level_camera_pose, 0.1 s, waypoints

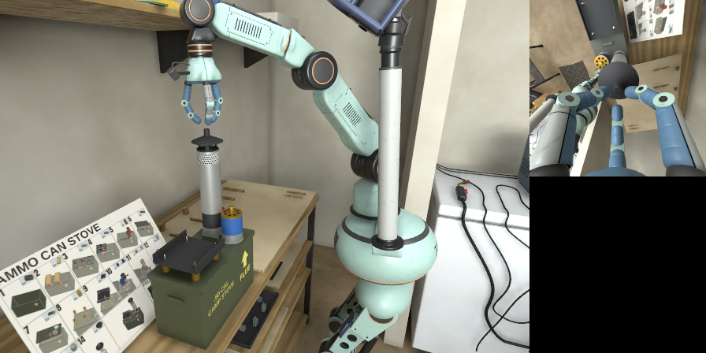R -153 148 862, 3 100 -1, -40 2 92, 26, tips 0 -21 146, 18 10 146, -18 10 147. Base. Camera 659, 0 34 94, 100 0 0
R462537465503600499460502592026t500500500i500500500m500500500 B500500500

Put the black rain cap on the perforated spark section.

R462537466501600499460501592031t500494500i506504500m494504500
